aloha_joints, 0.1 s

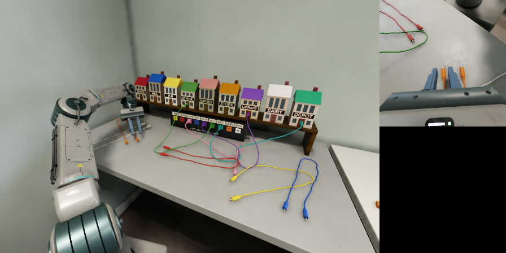R joints -49 62 -66 59 26 115 133, 554 158 47, -50 -41 -77, -63 77 0, 24. Torso joints 309. Base. Camera -112 -253 430, 88 19 -43, 21 -98 1
[-0.850, 1.090, -1.149, 1.029, 0.453, 2.001, 2.314, 0.22, 0.309, 0.000, 0.000, 0.000]

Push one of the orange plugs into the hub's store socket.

[-0.853, 1.107, -1.139, 1.053, 0.465, 1.971, 2.323, 0.22, 0.309, 0.000, 0.000, 0.000]
